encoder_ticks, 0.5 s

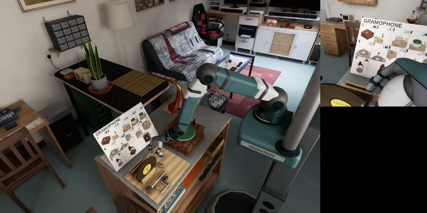R joints -33 60 107 -34 51, 544 352 183, 3 57 -82, 99 -10 -4, 21, tips 15 29 124, 24 65 126, 7 65 126. Torso joints 925. Base. Camera -7 891 1107, 52 -60 -60, -79 -61 -7
1678,2730,3260,1661,2628,21,15,29,124,24,65,126,7,65,126,925,0,0,2048

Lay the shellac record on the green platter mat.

1669,2735,3243,1665,2595,21,15,30,124,24,65,125,7,64,126,925,0,0,2048
